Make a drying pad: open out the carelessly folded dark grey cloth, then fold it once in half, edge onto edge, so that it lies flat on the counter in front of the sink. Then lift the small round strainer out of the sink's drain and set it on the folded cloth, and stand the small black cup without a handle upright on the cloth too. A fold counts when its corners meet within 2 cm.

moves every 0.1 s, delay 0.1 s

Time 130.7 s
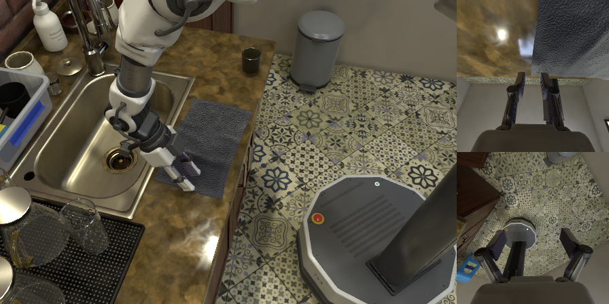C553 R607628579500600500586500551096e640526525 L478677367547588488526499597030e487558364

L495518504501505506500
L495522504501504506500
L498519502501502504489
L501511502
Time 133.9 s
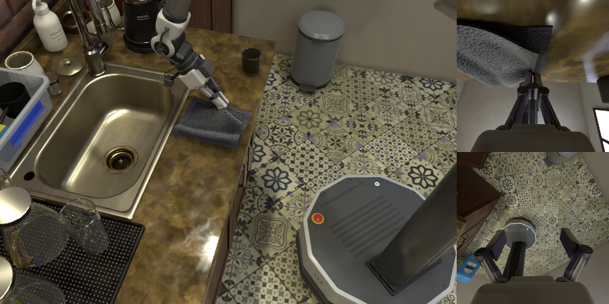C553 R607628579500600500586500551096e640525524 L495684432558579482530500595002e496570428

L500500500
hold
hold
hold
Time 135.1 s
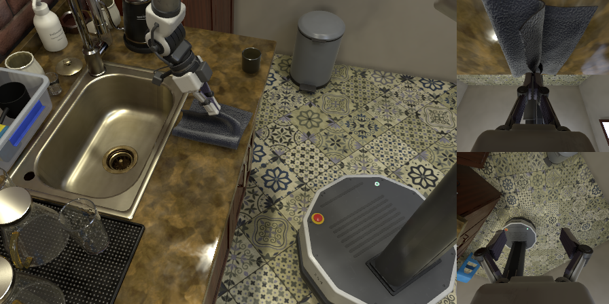C553 R607628579500600500586500551096e640525524 L489672414543589488530499595002e487550405

L486497448
L486506451
L487512455498500501500
L488516458
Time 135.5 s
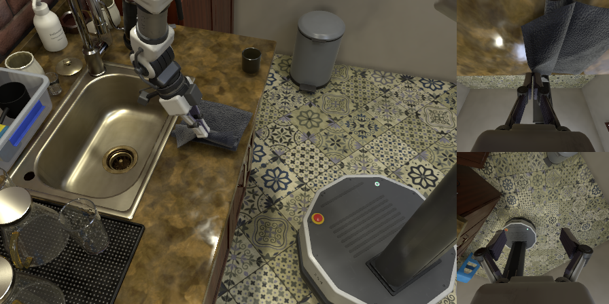C553 R607628579500600500586500551096e640526525 L483672394541591489530498595002e485550380

L489518459
L489519459
L489520459
L489518463
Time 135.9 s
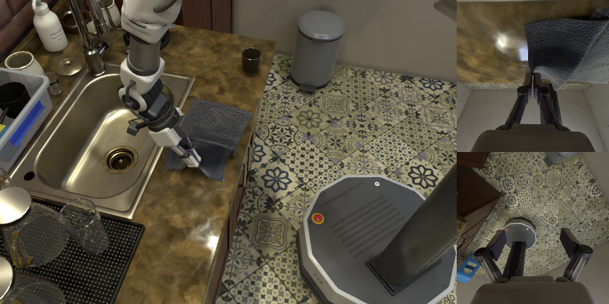C553 R607628579500600500586500551096e640526525 L478680378541591488530499596002e485556374

L491514471
L495507482
L499501493500501501528
L502497499
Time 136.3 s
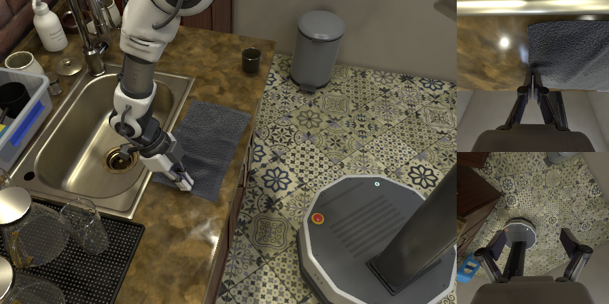C553 R607628579500600500586500551096e640526525 L475685368540591488530500595004e485563375

L502495500
L501489498
L501484497
L501482497
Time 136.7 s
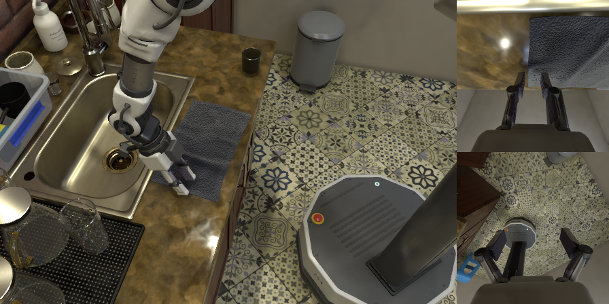C553 R607628579500600500586500551096e640526525 L475682368540591488531500595030e485562372

L501483497
hold
L502494499
hold
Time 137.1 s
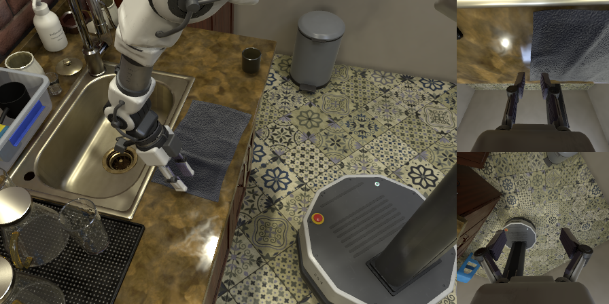C553 R607628579500600500586500551096e640526525 L475678367540591488530500595030e487558363

hold
hold
hold
hold
L503497499
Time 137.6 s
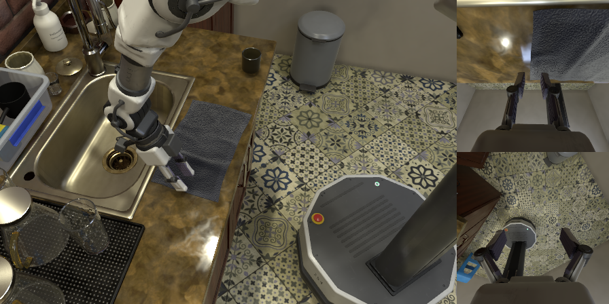C553 R607628579500600500586500551096e640526525 L475678367540591487531500595030e487558362

hold
hold
hold
L502508500500501500500
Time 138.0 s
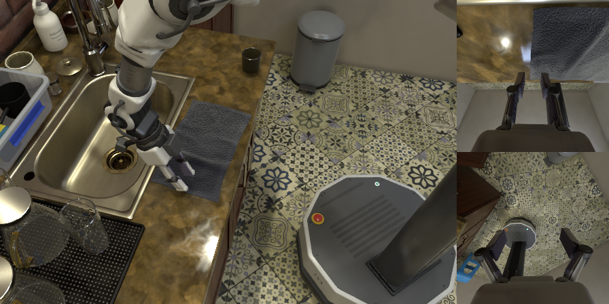C553 R607628579500600500586500551096e640526525 L475677367540591488530500595030e487558361

L502518502500502500500
L502522503
L501519503500501500489
L502511502
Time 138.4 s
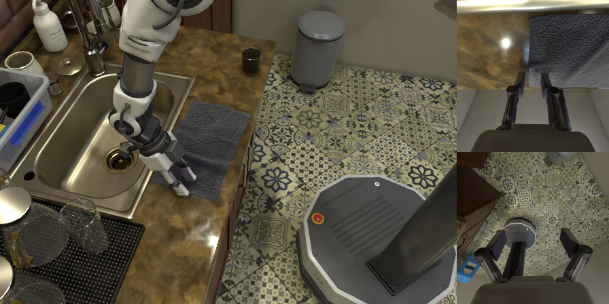C553 R607628579500600500586500551096e640526525 L475685368540591487532500595030e485562373

L503503503500500501471
L505501505500500501500
L504500507
L503500506
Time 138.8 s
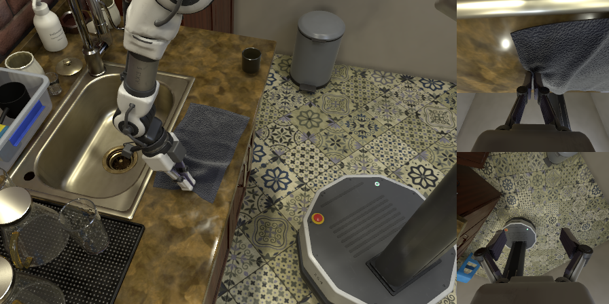C553 R607628579500600500586500551096e640526525 L476686370540591487533500595003e485564378

hold
hold
hold
hold
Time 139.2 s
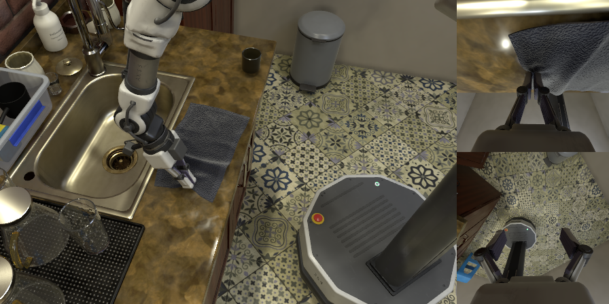C553 R607628579500600500586500551096e640526525 L476686371540591486533500595003e485564379

L504490507500500499500
L506480515499500497500
L508468522498500495500
L510461526498500494500
L512458529498500494500
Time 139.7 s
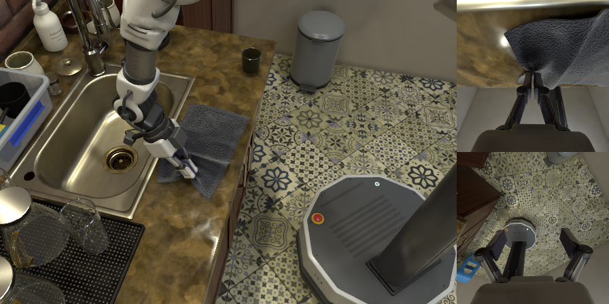C553 R607628579500600500586500551096e640526525 L477680376543589485533500595003e485559376

L513461532498500493500
L513469536497499491500
L513477540497499490500
L512486537497500492500
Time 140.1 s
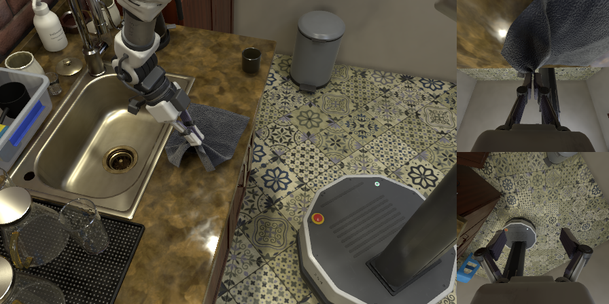C553 R607628579500600500586500551096e640526525 L482666389551585483533500595003e485550377

L510492528498500494500
L507496515
hold
hold
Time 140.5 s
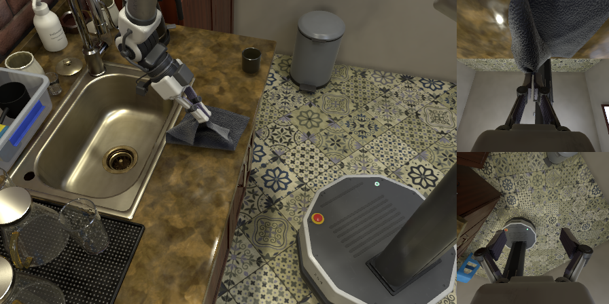C553 R607628579500600500586500551096e640526525 L485662401558579480532501595003e485549392

hold
hold
L502499500500500500500
L502499500
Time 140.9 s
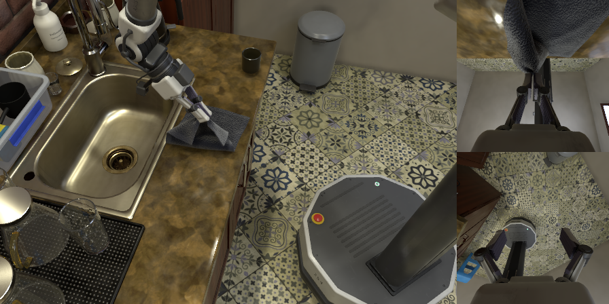C553 R607628579500600500586500551096e640526525 L485662401558579480532500595003e485549392

hold
hold
hold
hold
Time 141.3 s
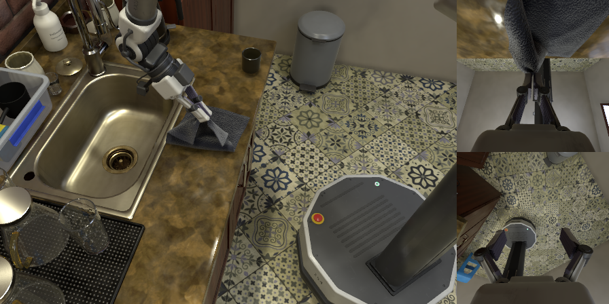C553 R607628579500600500586500551096e640526525 L485662401558579480532500595003e485549392

hold
hold
hold
hold
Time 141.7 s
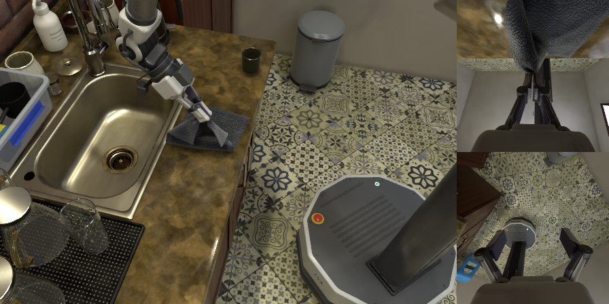C553 R607628579500600500586500551096e640526525 L485662401558579480532500595003e485549392

hold
hold
hold
hold
L505507510
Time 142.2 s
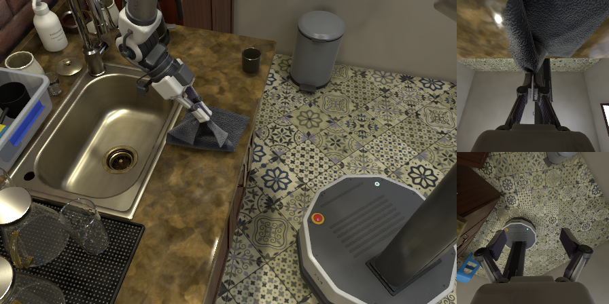C553 R607628579500600500586500551096e640526525 L485662401558579480532500595003e485549392

L508516522
L512524534
L514529540
L515532542
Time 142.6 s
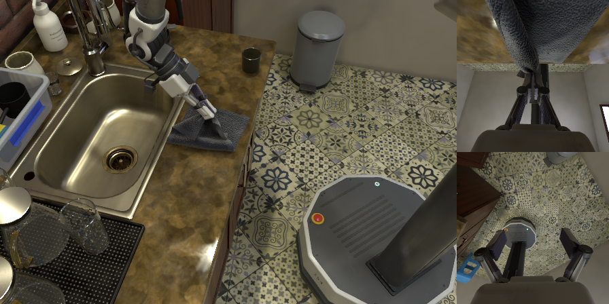C553 R607628579500600500586500551096e640526525 L488670411558578479533501595003e486554404

L514532540
L513528534
L511522527
L507512516
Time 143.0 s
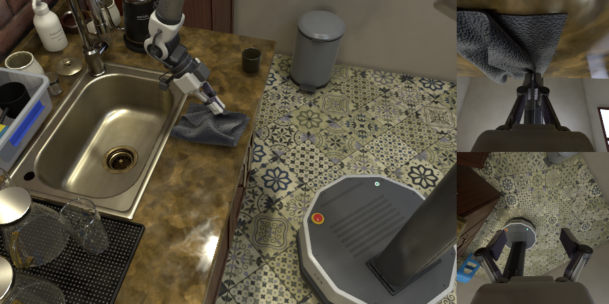C553 R607628579500600500586500551096e640525524 L493682426558578479533501595003e493567423

L503504507
hold
hold
hold
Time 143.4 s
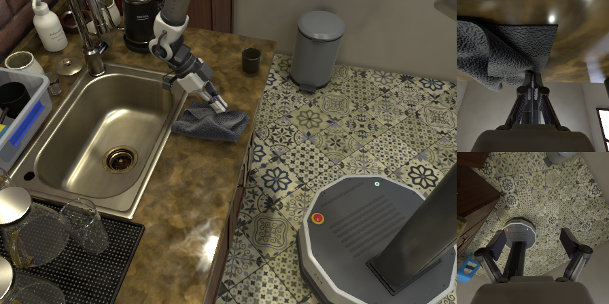C553 R607628579500600500586500551096e640525524 L494685429558579480532500595003e495571426

hold
hold
L500499500
hold
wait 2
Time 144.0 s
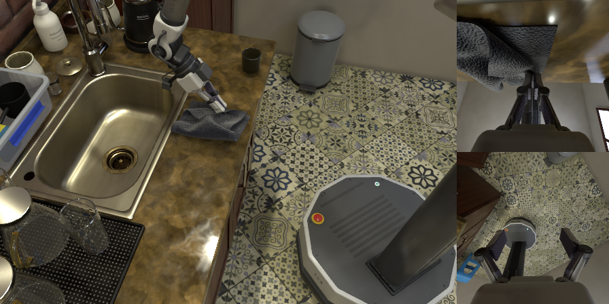C553 R607628579500600500586500551096e640525524 L494685429558579480532500595003e495571426

L501497499500500500527
L501495500500500501500
L503489502502500506500
L505484504504500512500
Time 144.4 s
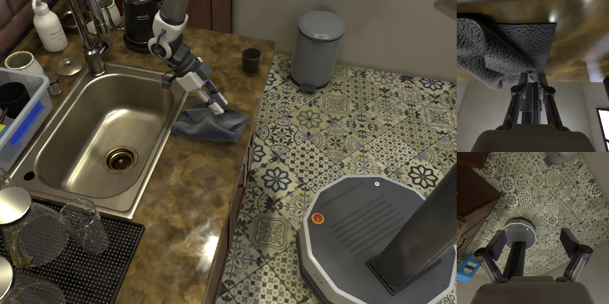C553 R607628579500600500586500551096e640525524 L494684429557580480532500595029e495570426

L506481505505500515500
L506481505505500514500
L504487504503500509500
hold
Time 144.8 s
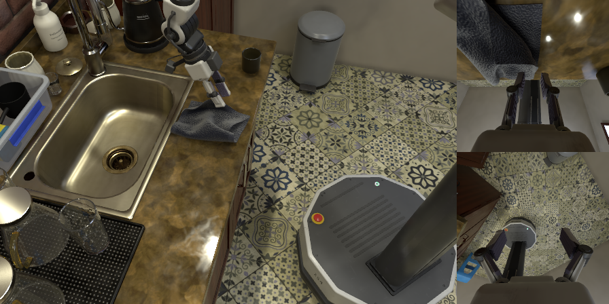C553 R607628579500600500586500551096e640525524 L495677431541590486532500595030e492555423

hold
hold
hold
hold
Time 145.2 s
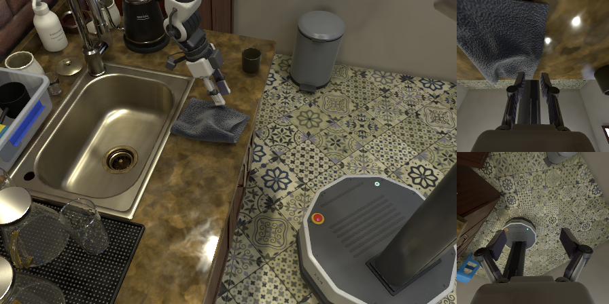C553 R607628579500600500586500551096e640526524 L495677432540591486532500595030e492552422

L501508503500503500500
L500517508500506500500
L500522508500505500500
L501520504500503500489
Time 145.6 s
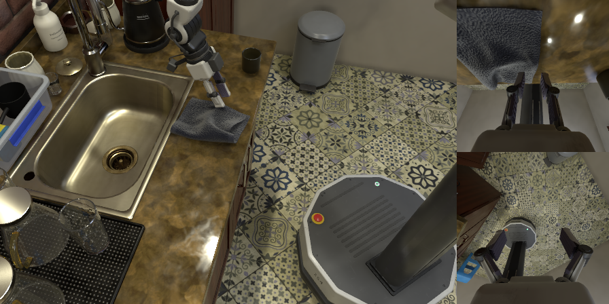C553 R607628579500600500586500551096e640525524 L495681434540590484537500593030e494556426

L500512499
L499504495501500501474
L498499492
L498499490
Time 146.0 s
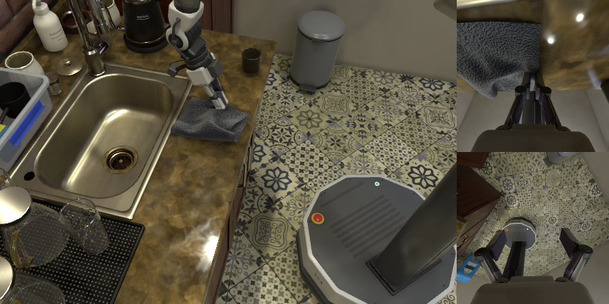C553 R607628579500600500586500551096e640525524 L494686433539591484538500593003e495562429

L499498493
hold
hold
hold
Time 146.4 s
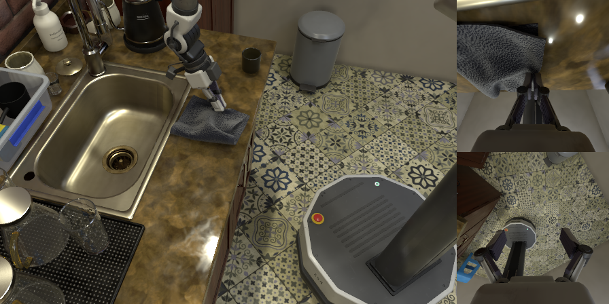C553 R607628579500600500586500551096e640525524 L494686431539591484538500593003e494561427

hold
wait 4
L501498498
L498490490
L495481479500499500500
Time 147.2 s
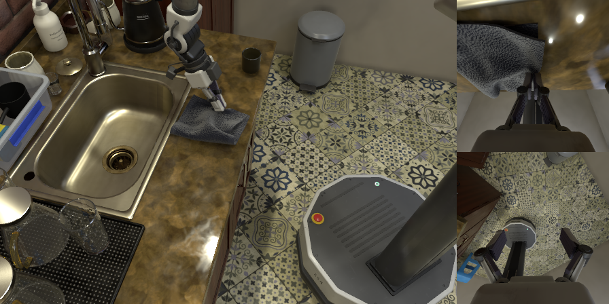C553 R607628579500600500586500551096e640525524 L494686431539591484538500593003e494561426

L491472468
L489468461
L488469456499499500500
L487474453
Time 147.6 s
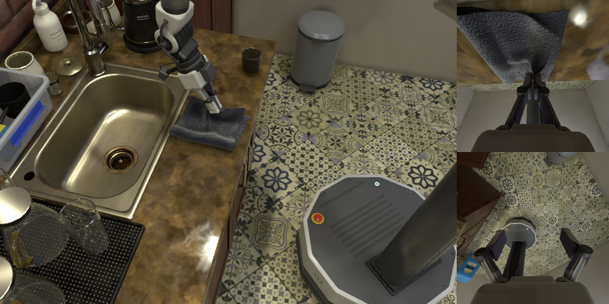C553 R607628579500600500586500551096e640525524 L490676420539591486537499593003e488552411

L486486450499499500500
L485496449499499500500
L486506450498498500500
L487512455
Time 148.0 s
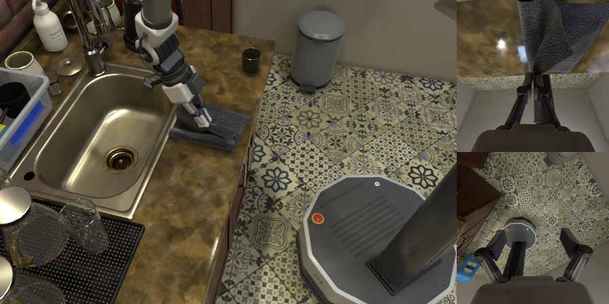C553 R607628579500600500586500551096e640526525 L484670401540591486535499594003e485548385

L489516458
L489518460499499501500
L489519460
L489519461
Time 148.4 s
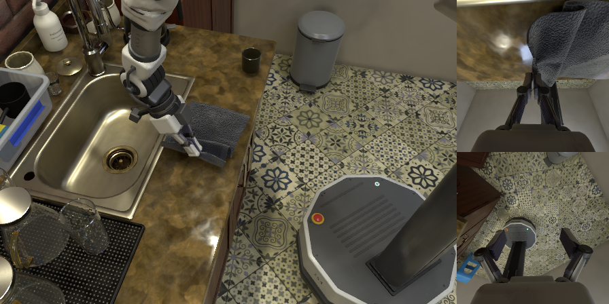C553 R607628579500600500586500551096e640526525 L479676384540590486533500594003e485555376

L491518465
L492514472500499501500
L496508483
hold
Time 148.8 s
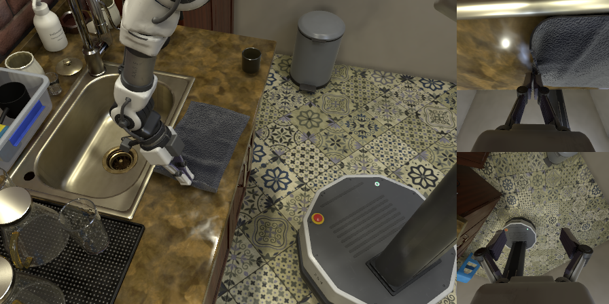C553 R607628579500600500586500551096e640526525 L475684370540591487532500595003e485562376

hold
hold
hold
hold
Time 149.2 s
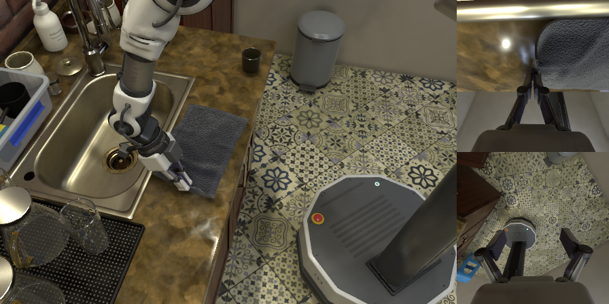C553 R607628579500600500586500551096e640526525 L474685369540591487532500595003e485563376

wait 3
L505487509499500498500
L508474519498500495500
L510463528498500493500
L512458533497500491500
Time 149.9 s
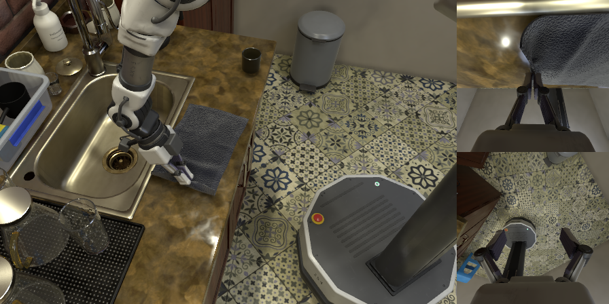C553 R607628579500600500586500551096e640526525 L475681372542589485532500595003e485560375

L515462541497500490500
L517472547496500489500
L518489550496500489500
L518505551497500491500
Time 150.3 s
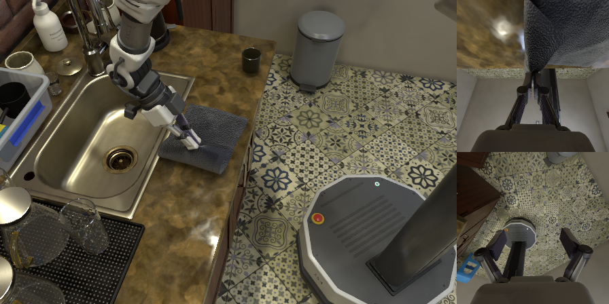C553 R607628579500600500586500551096e640526525 L480667388553583481533500594003e484552381

L518519550499500495500
L517526546
L517529543
L516529541
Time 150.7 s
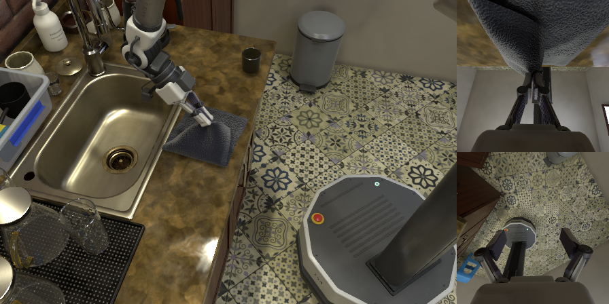C553 R607628579500600500586500551096e640526525 L486673408560577478534501594003e487560407

L515526537
L512521530501500500500
L508513519
hold
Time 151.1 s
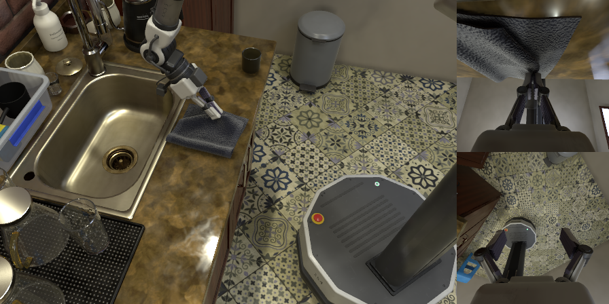C553 R607628579500600500586500551096e640525524 L492683423560577478534501594003e493571422

hold
hold
hold
hold
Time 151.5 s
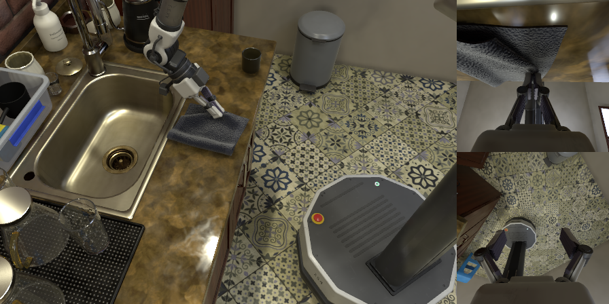C553 R607628579500600500586500551096e640525524 L492685424560577479534500594003e494572424

L499490493506500502500
L496480485511499503500
L495471478515498504500
L495470476516499504500
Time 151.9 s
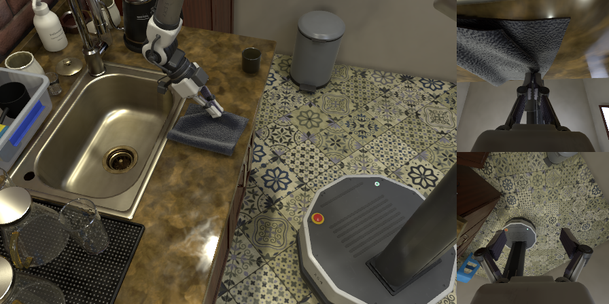C553 R607628579500600500586500551096e640525524 L491681422558580485533494594003e491566418

L496471478515499504500
L497476483513499503500
L499485491507500501500
hold
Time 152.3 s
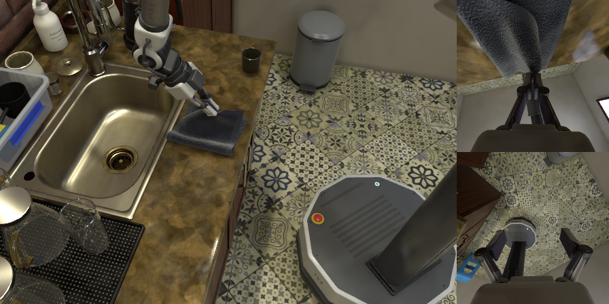C553 R607628579500600500586500551096e640526525 L489671414553585503532476592003e485552394

L501498500500500500500
L501499500
hold
R502498498
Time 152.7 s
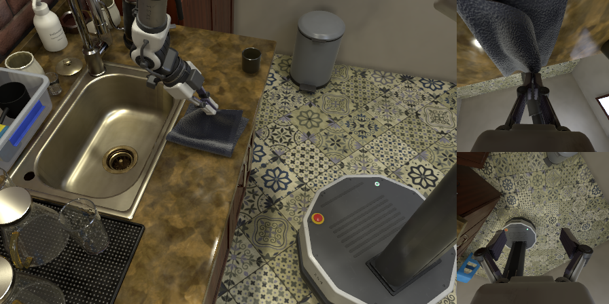C553 R607628579500600500586500551096e640526525 L489669413553585505532474591003e485551391

hold
hold
hold
L498497490502500501500
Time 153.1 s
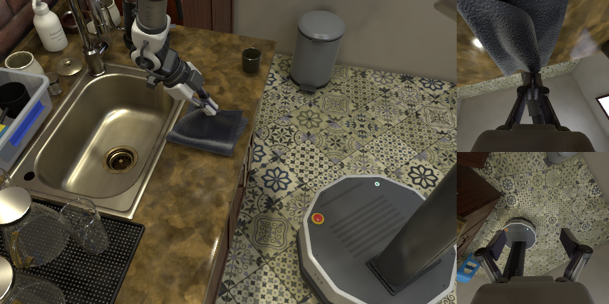C553 R607628579500600500586500551096e640526525 L489669413553585505532474591003e485551391

L495494479504499502500
L492492470506498503500
L491492467507498504500
L493493470506499503500
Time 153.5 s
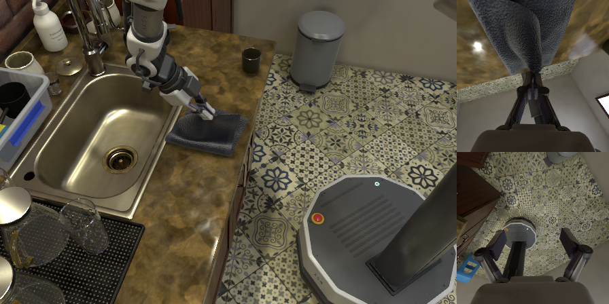C553 R607628579500600500586500551096e640525525 L486668406551585510532471590003e485550378

L495494476504499503500
L498495487
L500497495501500501500
hold
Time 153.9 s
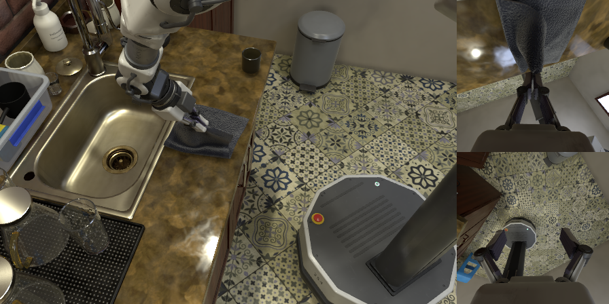C553 R607628579500600500586500551096e640526525 L483666397547586517531466589003e488553358

hold
hold
hold
hold
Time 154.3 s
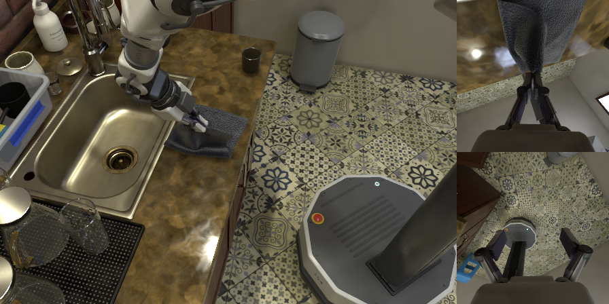C553 R607628579500600500586500551096e640526525 L483666397548586516532466588003e488553357

L503497498
L503496498
hold
hold
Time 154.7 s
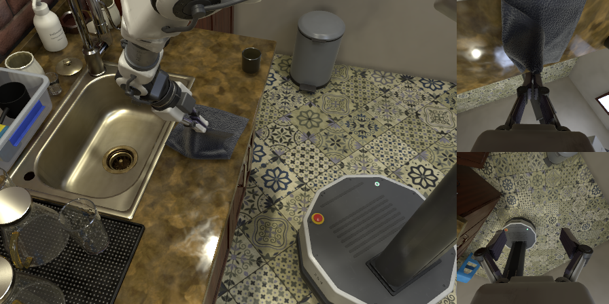C553 R607628579500600500586500551096e640526525 L483666396547586517532466588003e489554356

hold
L502498499
hold
hold
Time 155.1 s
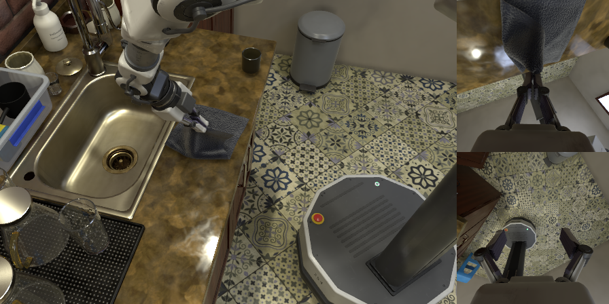C553 R607628579500600500586500551096e640526525 L483666396548586517532466588003e489554356

hold
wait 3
L499500490494500501500
L496503481488500501500
L493507474485501502500
